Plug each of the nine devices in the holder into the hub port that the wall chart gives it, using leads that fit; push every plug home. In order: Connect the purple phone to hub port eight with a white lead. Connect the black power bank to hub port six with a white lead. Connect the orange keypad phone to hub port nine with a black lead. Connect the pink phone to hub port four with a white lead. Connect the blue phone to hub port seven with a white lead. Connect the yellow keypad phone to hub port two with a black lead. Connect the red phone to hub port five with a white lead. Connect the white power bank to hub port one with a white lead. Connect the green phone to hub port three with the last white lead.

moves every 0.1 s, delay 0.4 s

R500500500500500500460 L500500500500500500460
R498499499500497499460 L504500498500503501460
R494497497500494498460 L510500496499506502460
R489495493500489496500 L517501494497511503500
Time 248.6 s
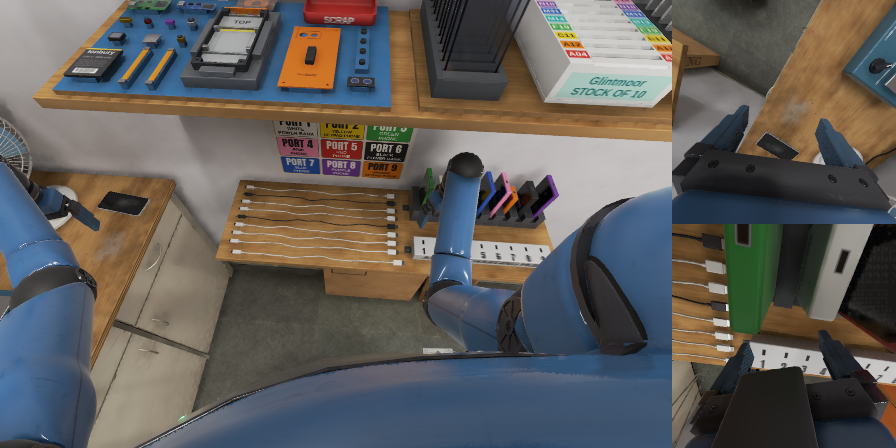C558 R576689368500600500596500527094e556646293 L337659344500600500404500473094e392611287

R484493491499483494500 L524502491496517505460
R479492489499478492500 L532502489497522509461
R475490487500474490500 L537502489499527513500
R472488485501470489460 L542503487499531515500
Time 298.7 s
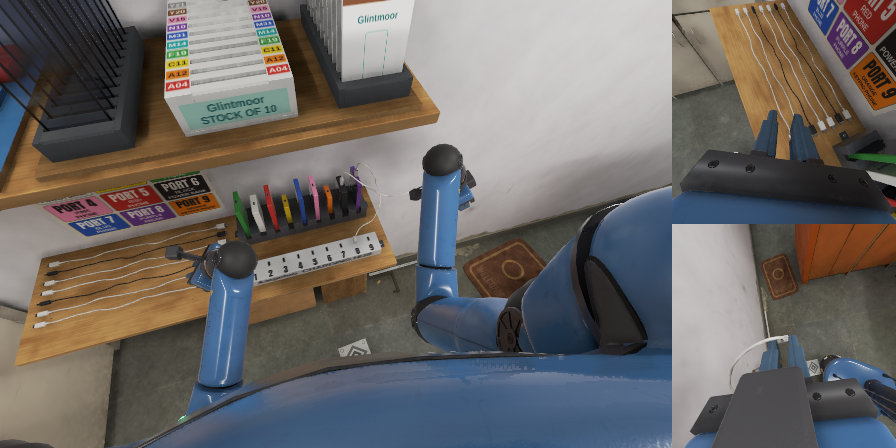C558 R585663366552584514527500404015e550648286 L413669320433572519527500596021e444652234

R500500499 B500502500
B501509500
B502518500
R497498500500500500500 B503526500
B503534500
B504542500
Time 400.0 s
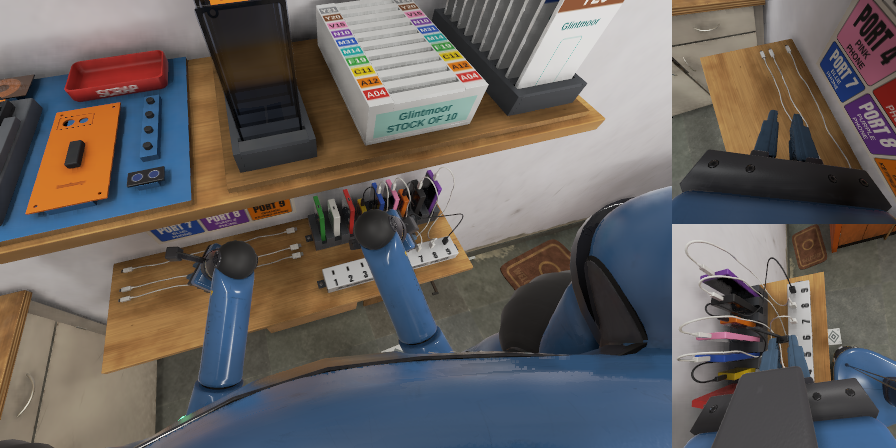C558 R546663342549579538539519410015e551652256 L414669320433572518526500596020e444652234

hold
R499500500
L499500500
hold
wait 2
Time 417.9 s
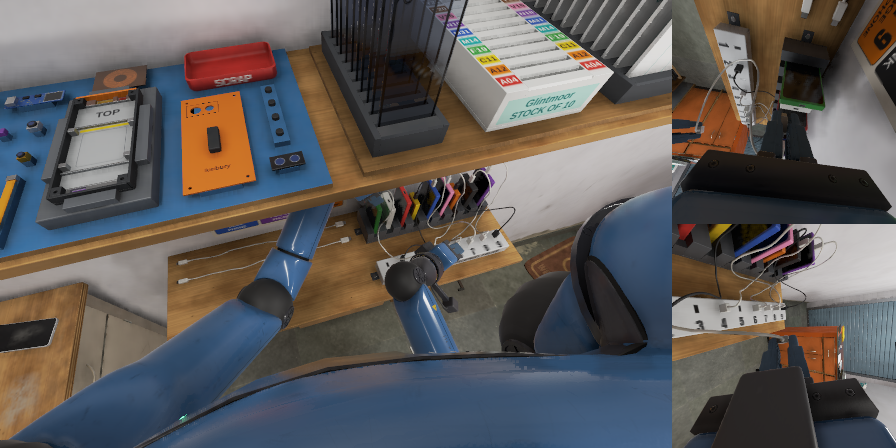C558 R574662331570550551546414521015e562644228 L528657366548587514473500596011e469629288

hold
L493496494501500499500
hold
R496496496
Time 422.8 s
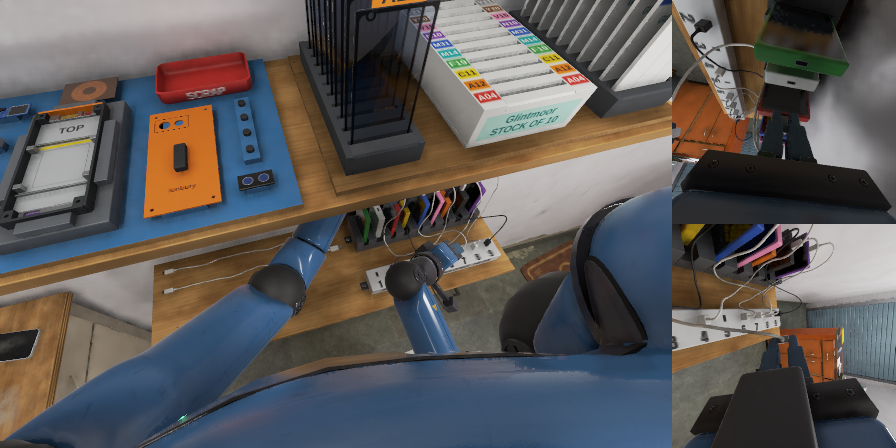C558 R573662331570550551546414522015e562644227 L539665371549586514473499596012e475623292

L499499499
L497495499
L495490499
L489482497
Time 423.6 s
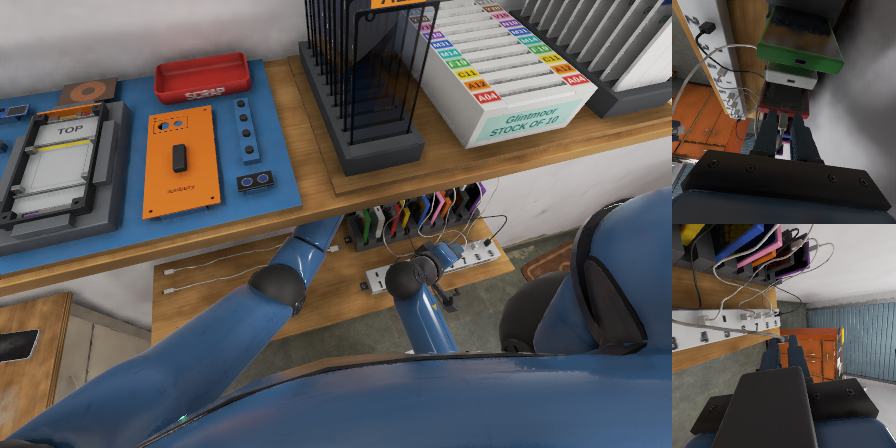C558 R573662331570550551546414522015e561644227 L537661371548586514473499596022e473624291

R499500504509516510500 L440500473500507521500
R500500505510518511500 L440502473508507520500
R500500505511518511500 L440502475516507518500
R499500504512519512500 L439503475517507520500
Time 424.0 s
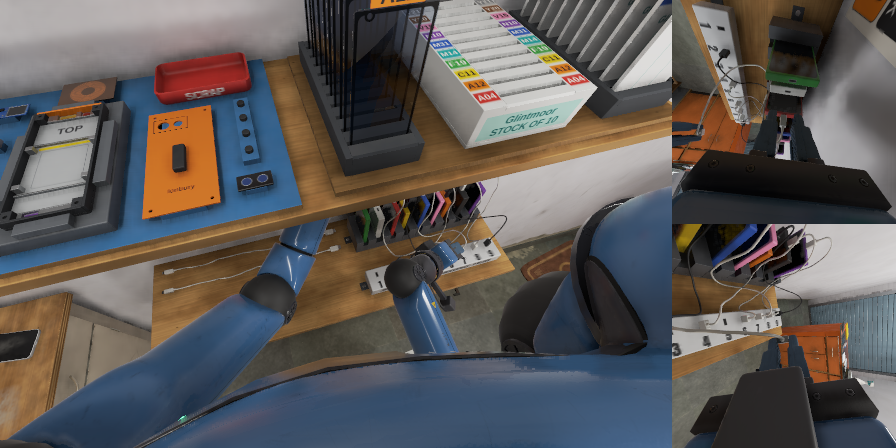C558 R573662331571552548553416512015e560646231 L521654364538591513477496597022e468629287

R498501504513521514500 L438504474515507523500
R498502505515524515500 L437506474510507526500
R497503507516526516500 L437508475504506527500
R497504509517527518500 L439510476499505526500
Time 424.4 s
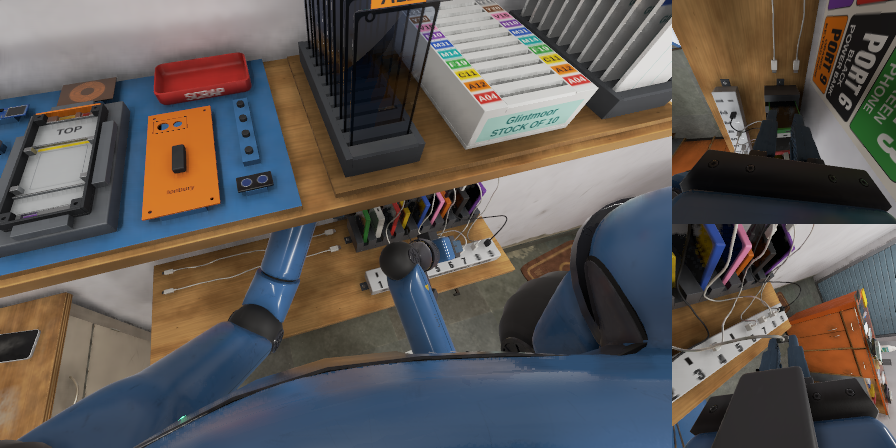C558 R573662333573557537566427482015e555649240 L494655353513596526491475596022e460641271

R497504509518529519500 L440511477496503525500
R497506509518530519500 L440512476493501523500
R496509509518529518500 L441513474490500520500
R496517507516525516500 L440513473487499519500
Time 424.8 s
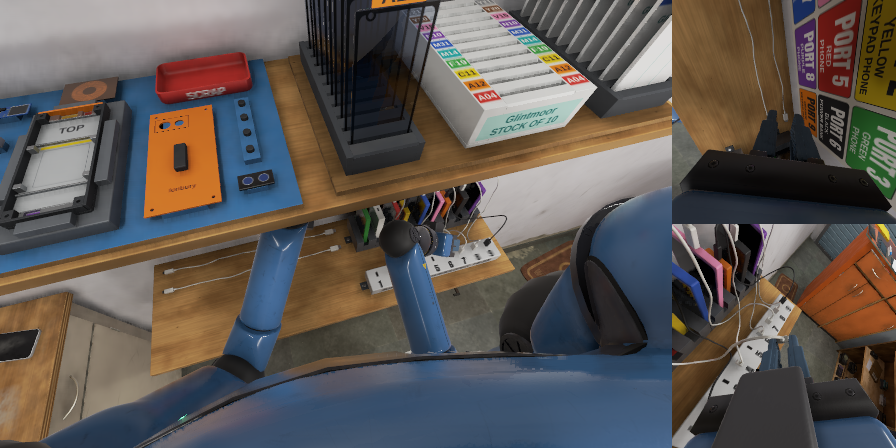C558 R572664336570567524566452441015e551651251 L467658342481590538512464592022e453649256

R497526506512518512500 L441513474487498517500
R499535503507510507500 L446512476490499515500
R499540501 L454510480494500513500
R499536500 L465507485497501510500
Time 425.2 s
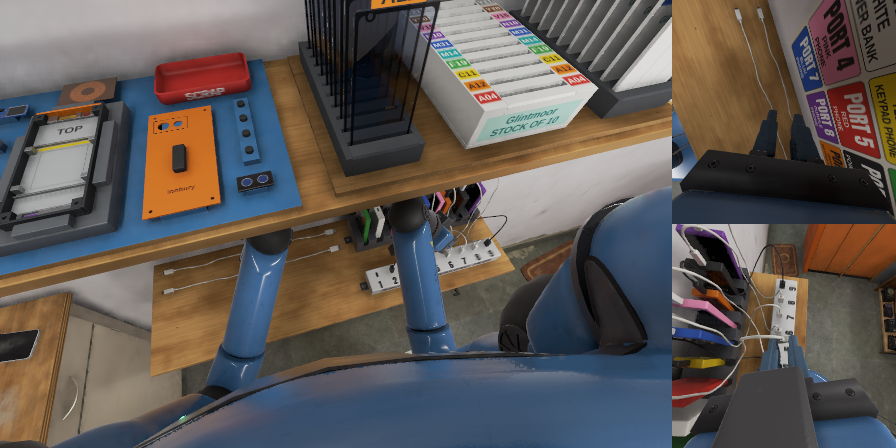C558 R571667340558580516539489409015e548652259 L441663331453584528523481595022e448651245

R500529499500500500500 L476505490499502508500
R500521499 L487502495
R500514500 L496501499
R500507501
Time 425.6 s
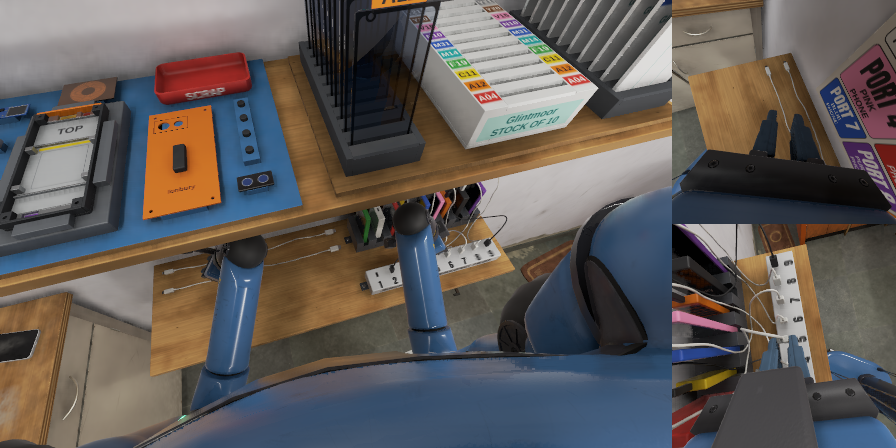C558 R570683342553584515527500404015e549652255 L419668321437576517524498597022e445652236

R500502500
hold
hold
R500502500
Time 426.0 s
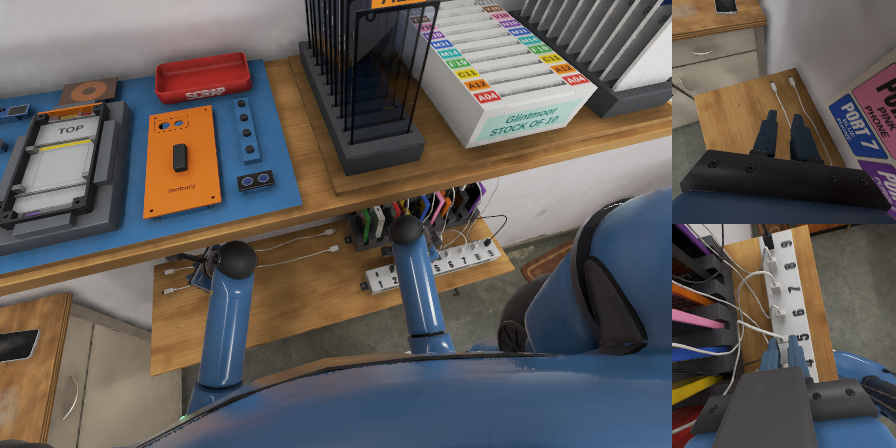C558 R570692342553584515527500404015e549652254 L414669320433572518526500597022e444652234

R501506500501500501500
R501507500
R500507500
R500507500
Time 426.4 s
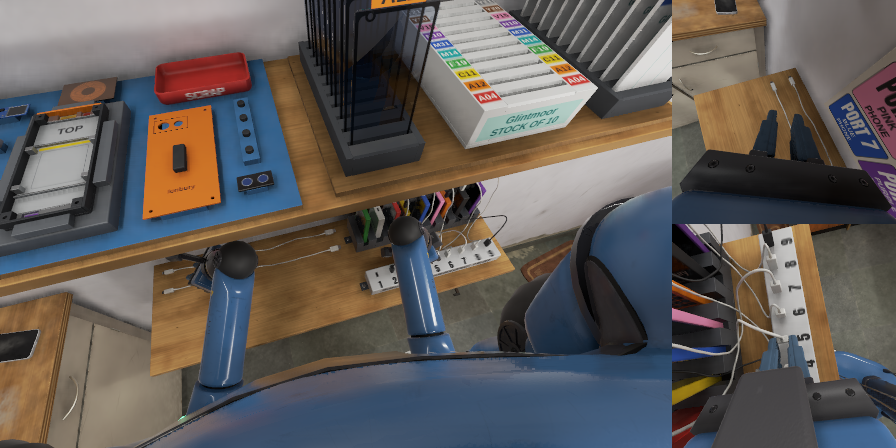C558 R570692342553584515527500404015e549652254 L414669320433572518526500597022e444652234

R500507500
R501509499
R501512500
R502513501
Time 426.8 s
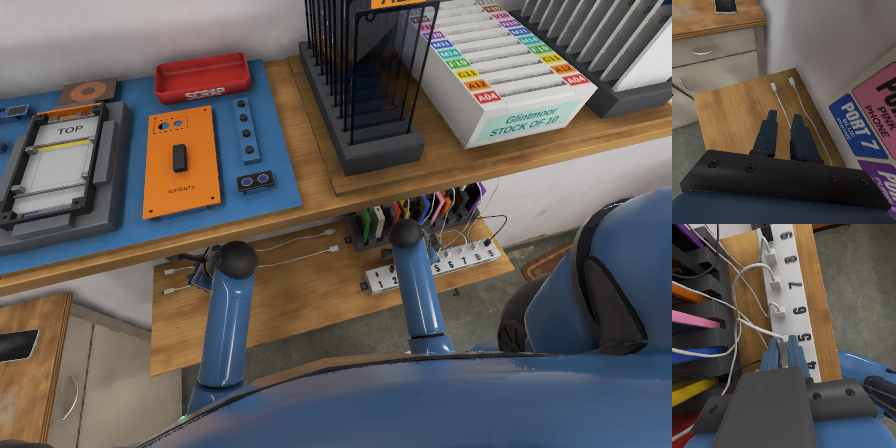C558 R570695342552584516527501404015e549652254 L414669320433572518526500597022e444652234

R502512501499499501500
R501509501
hold
hold
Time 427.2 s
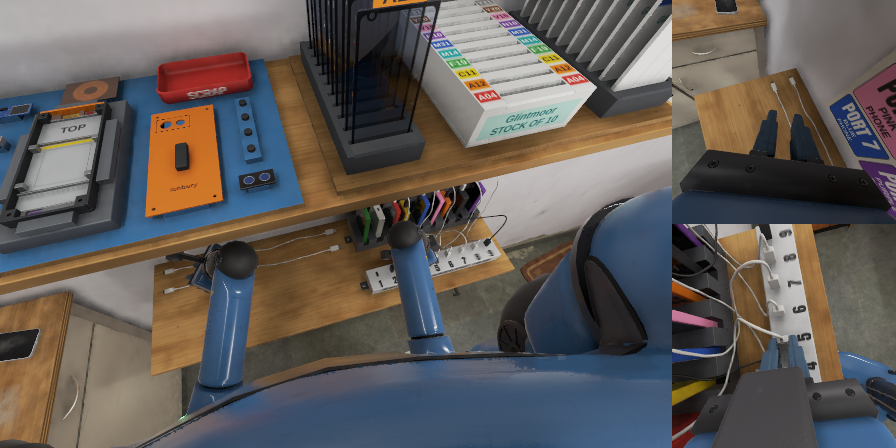C558 R571697342553584516527502404015e549652254 L414669320433572518526500597022e445652234

hold
R501506501
R501503500499500502510
R500501500
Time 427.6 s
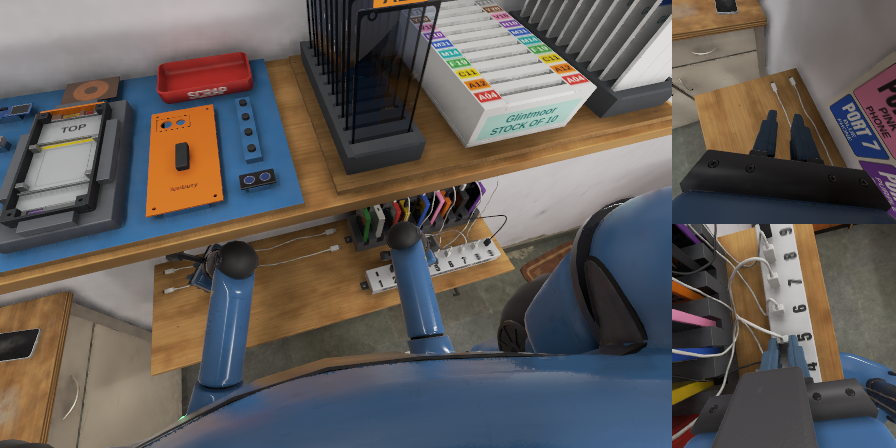C558 R571697343553583516527502404015e549652254 L414669320433572518526499597022e445652235

R500500500
R500499500
hold
hold
hold
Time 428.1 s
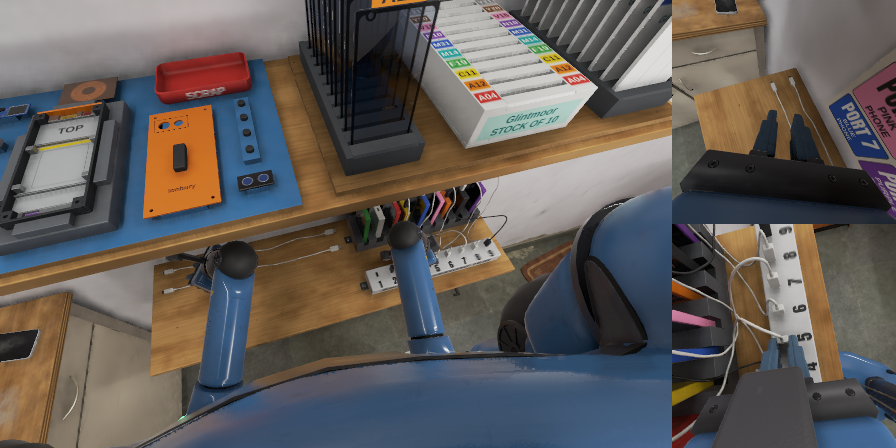C558 R570697341552584515527501404015e549652253 L414669320433572518526500597022e444652234

R498495500
R496489499
R493481497 L499500500
R490474496 L496502499500499501500
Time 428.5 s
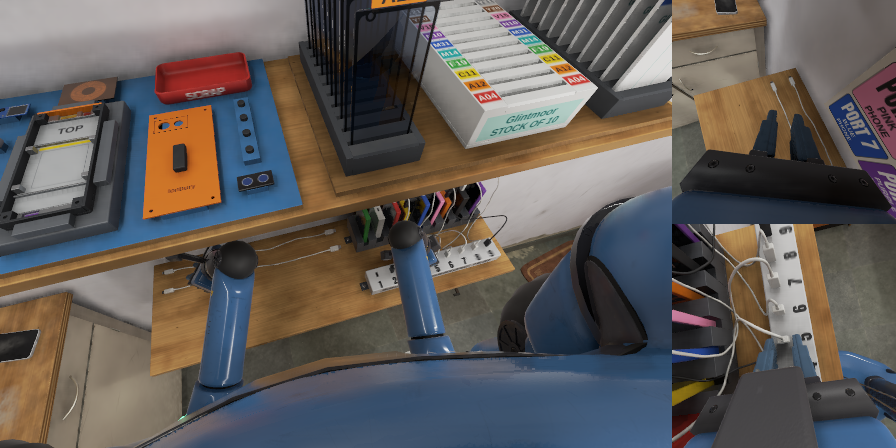C558 R570697342552584515527501404025e549652253 L414669320433572518526500597022e444652234

R486467493 L492504499500497502500
R483462491499497499500 L488506499500495503500
R478462488495486496500 L484508499500494503500
R474466487492474492500 L482509499500493504500
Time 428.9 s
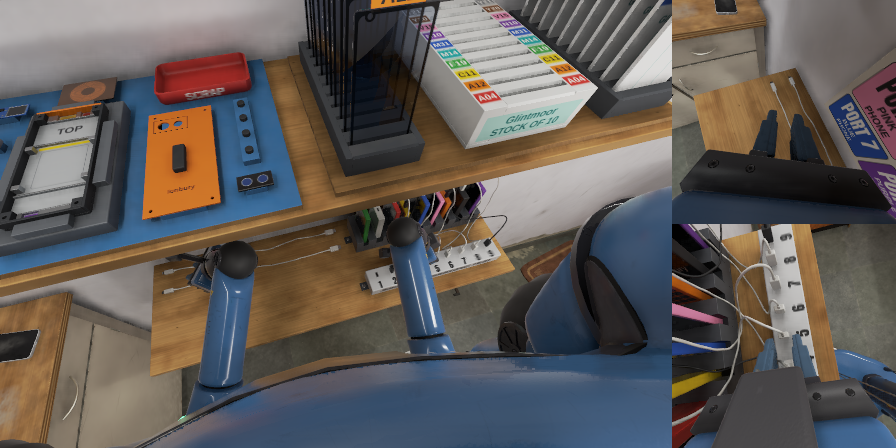C558 R567689341552584516527501404025e549652253 L413670320433572518525500597022e444652234

R475474487490467489500 L483509498500493504500
R477482488489465487500 L485508498500494503500
R479487489488465485500 L487507499500495503500
R480490490488465484500 L488506499500495503500
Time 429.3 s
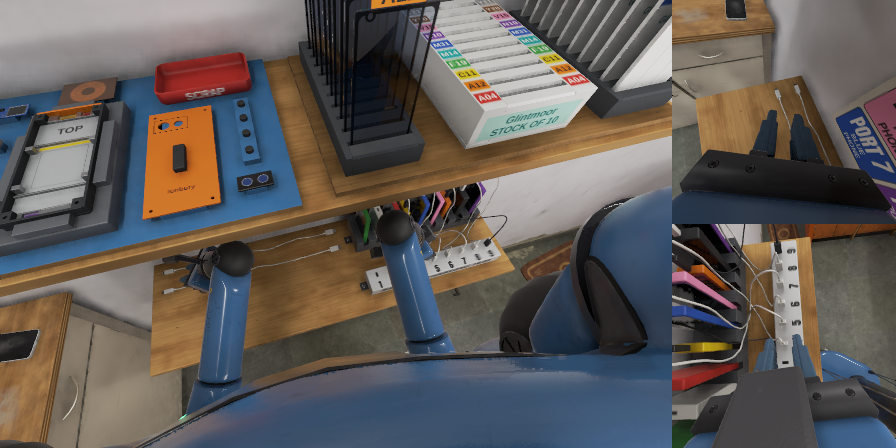C558 R557672335553582522547493412025e551651252 L406673319428568511516501599022e444652235

R480493492487466483500 L488506499500495503500
R479494494487467481500 L488507499500495502500
R477496495488468480500 L488506499500495502500
R475498496487468480500 L488506499500496503500
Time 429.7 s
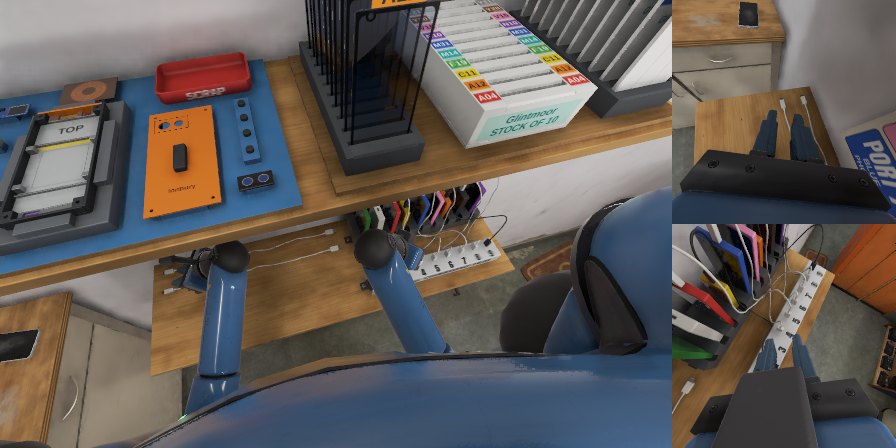C558 R547666331554575537581466451025e558650247 L400676319424565505508502600022e444652237

R474500497486469479500 L489506499500496503500
R473502498486470479500 L489506499500495502500
R470505500486471478500 L488506499500495502500
R468507502485471478500 L488506499500495503500
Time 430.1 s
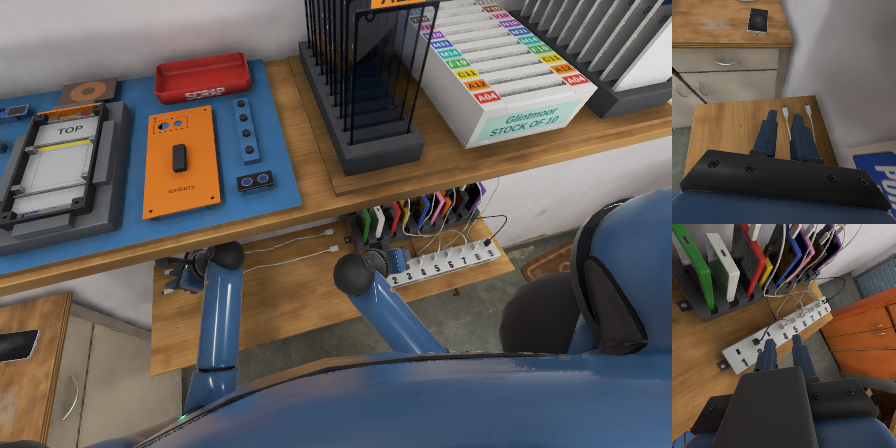C558 R537664328554567551577436503025e563650248 L394679318421562499500502600022e444652240

R467510504483472477500 L488507499500495503500
R467513506482474476504 L488507499500495502505
R468515509480476476500 L487507499500495502500
R469518514478478476500 L486507499500495503500
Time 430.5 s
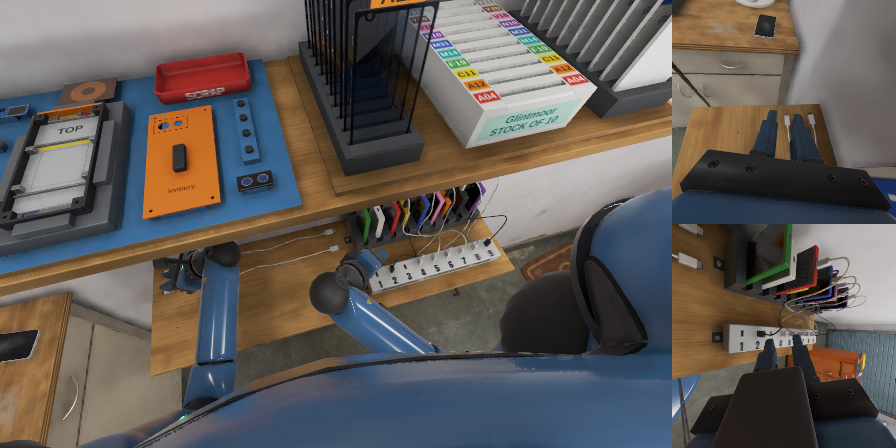C558 R524666328550562560540422548025e561651254 L389682318419559493492502600022e443651243

R473522523476482475500 L486508499500494504500
R478526531475487475500 L485508499500494504500
R484528536475493478500 L486509499500495503500
R490528536477499482500 L489510501500495502500
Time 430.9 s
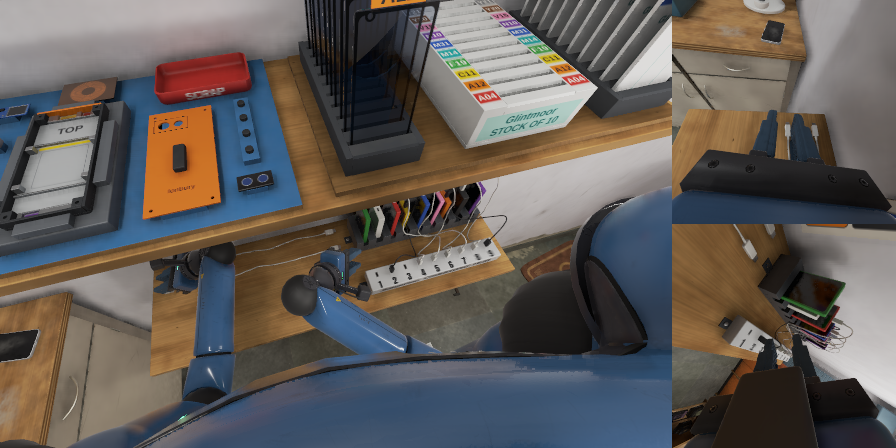C558 R509673333551562560488436576025e549652261 L383686318418555486484501599022e442651247

R494526528482503486500 L494511502500496502500
R495525519486505489500 L498512503
R496524511490507492500 L502516503500499500500
R497523505493508493500 L504518505
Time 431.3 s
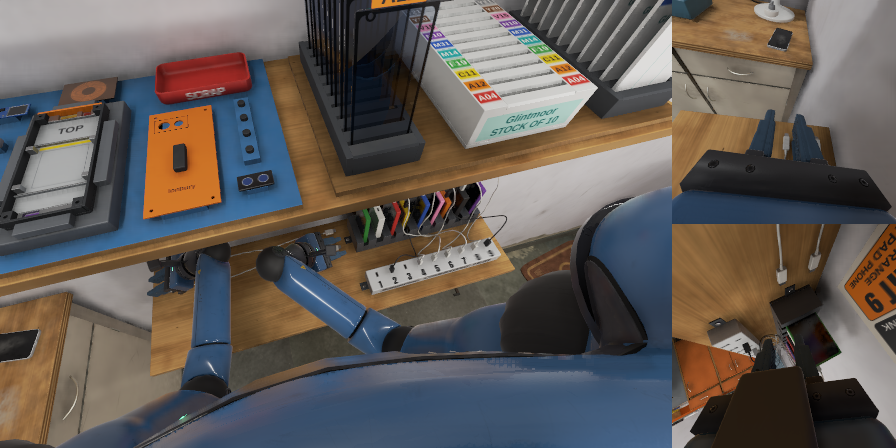C558 R502685347566562543463477590029e528649276 L377690317417551479475501597027e441650252

R497519502496506496500 L505515505
R497514501 L504511504
R499508500 L502506502
hold
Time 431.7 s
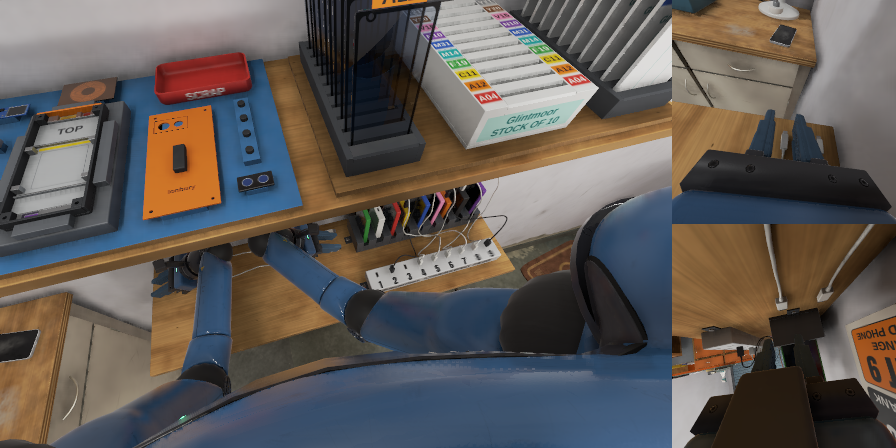C558 R500696354579556525471499596029e513640290 L377697319417550477473500596027e440649256

hold
R500501500500500500494 L500501500500500500492
R499504502 L500504501
R498507503 L499507503
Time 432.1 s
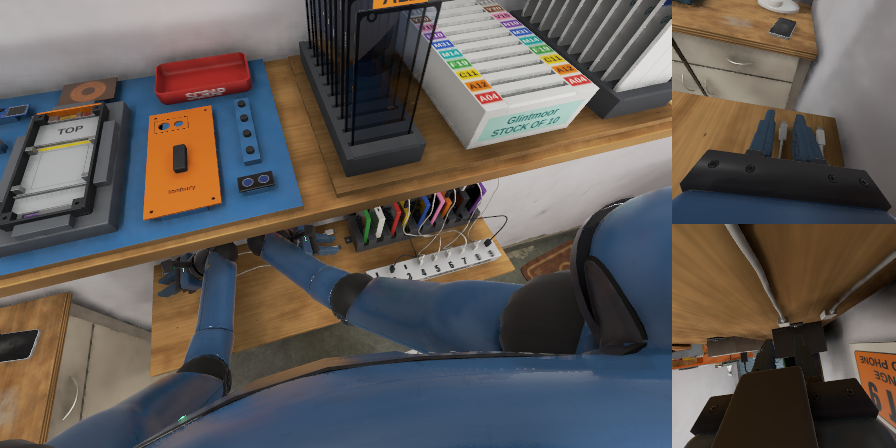C558 R500700354580556522473500596029e510637293 L378700320417550477473500596027e440648258

R499510503 L499509503
R499510502 L500508502501500501500
R499508501 L501508500
R500507500 L501507499500500500500
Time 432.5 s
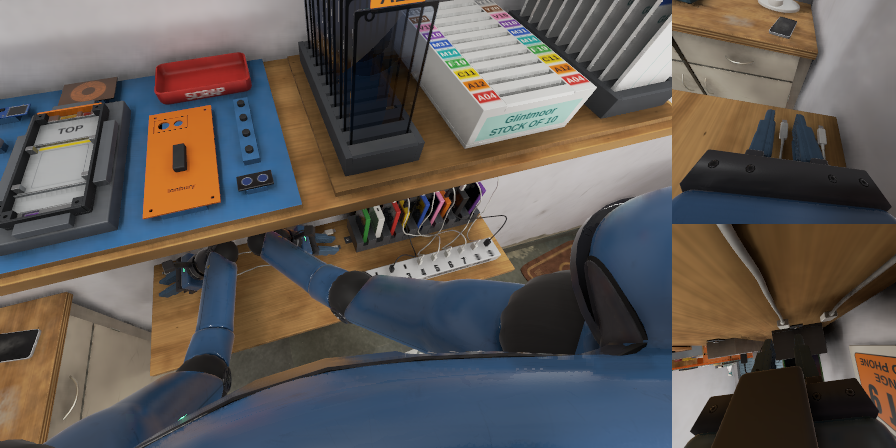C558 R499702355580556522473500596023e508635295 L378702321417550477473500596019e440648260

R500505499 L500504500
L500502500
R500501500
hold
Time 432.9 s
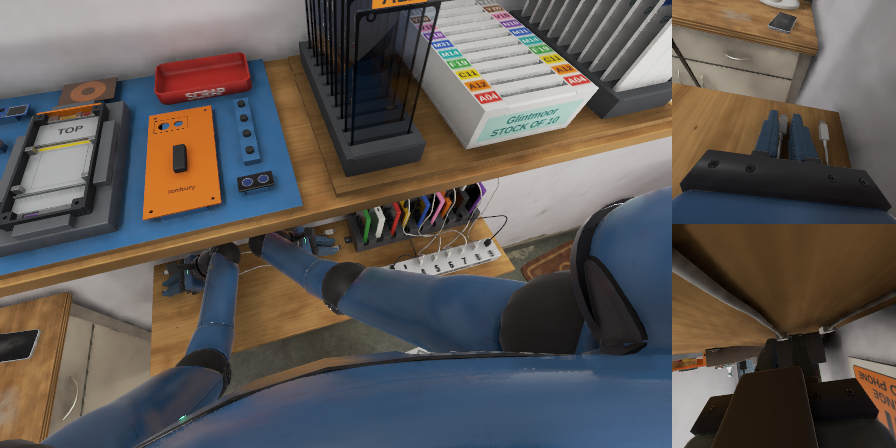C558 R499706355580556522473500596023e504632298 L378706321416550477473500596019e439647261

R500501500500500500477 L500501500500500499481
hold
L500501500500500500500
hold
hold
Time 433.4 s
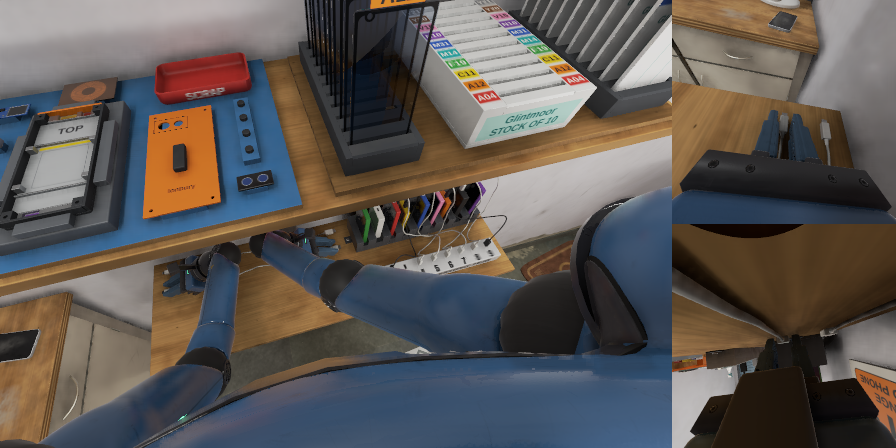C558 R499706355580556522473500596023e504632298 L378706321416550477473500596019e439647262

hold
hold
hold
R500496501 L501496500
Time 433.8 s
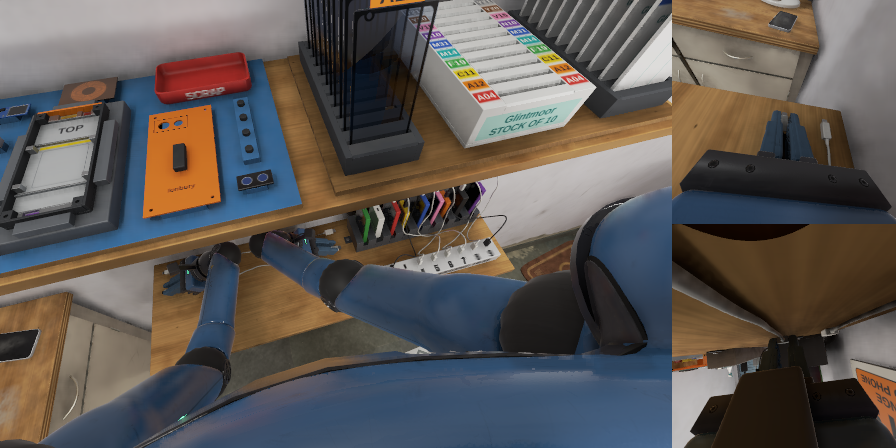C558 R499706355580556522473500596015e504632298 L378706322416550477473500596011e439647262

R500491499 L503491499500500499500
R504483494502501501500 L509482499501500497500
R507476490505501502500 L516475499501500495500
R510476488509500505500 L521474501502500492500
R512479488513499508500 L525477502503499489500
R513481488514499509500 L527478504504499487500
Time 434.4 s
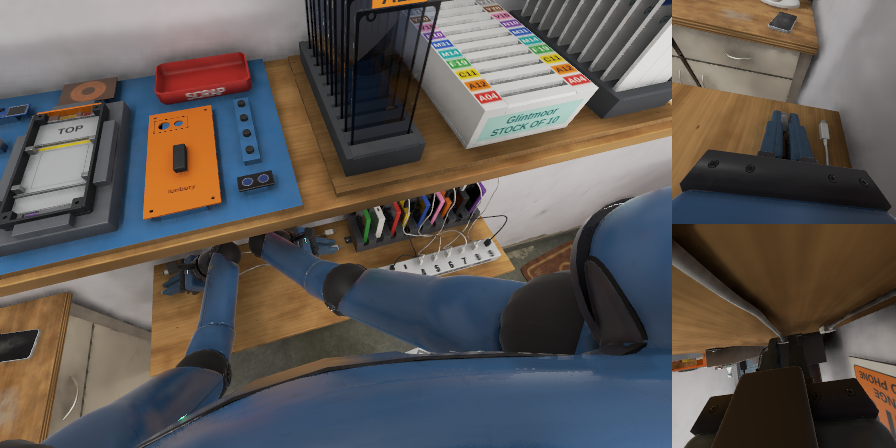C558 R499703354580556523473499596015e509636293 L380703321417551477473500596011e441648258

R517478485517501511500 L533474507505500484500
R521473481521503512500 L542469511506500479500
R524471479522505512500 L548467514512504478500
R525473480520506512500 L550468516519508480500
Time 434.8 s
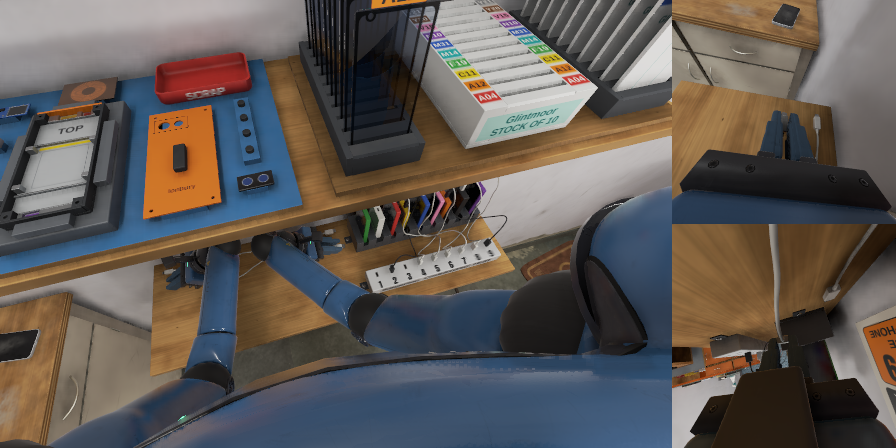C558 R503693350573560532474482595015e524647281 L389692322425563479473500596011e442649255

R526476481518507511500 L553471518521508481500
R525478483517508509500 L555474520520506481500
R525481487515509508500 L556477521517504479500
R525485490513509508500 L557481522513503478500
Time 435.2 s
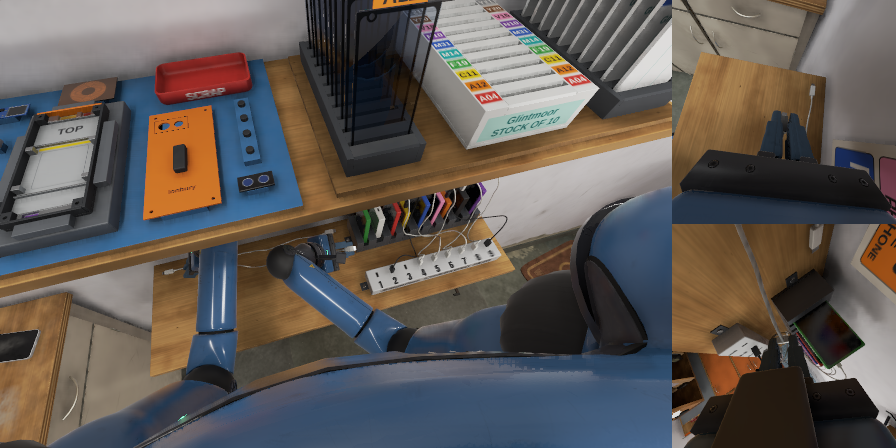C558 R513682341564561547485450585015e542652265 L409679327447585494477492597011e444650252

R525487492511510507500 L559483523510502478500
R525489492510510505500 L560485522507501478500
R525490493509510505500 L560487521503500479500
R525491494508510505500 L560488521499500481500
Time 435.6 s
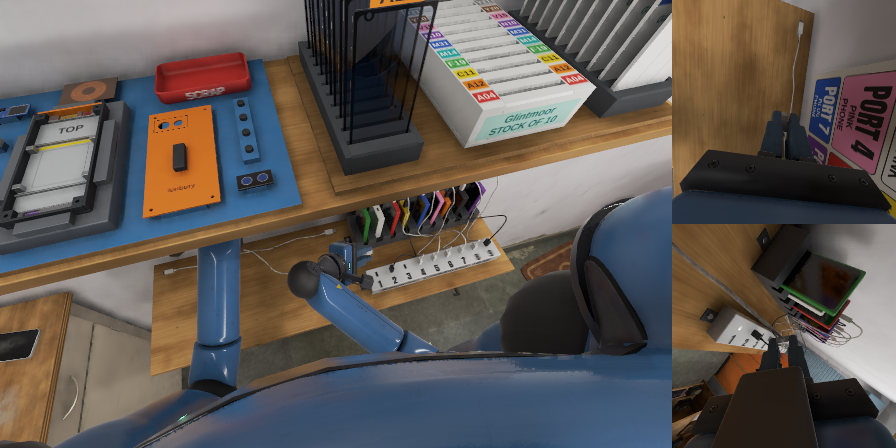C558 R524673335561558554503430571015e554652257 L433667336475594523480471594011e445650252

R525493495507510504500 L560490521496501483500
R525494496506511503500 L559491521494502485500
R524495497506510503500 L558492520492502488500
R523495497506509503500 L558493520491502490500
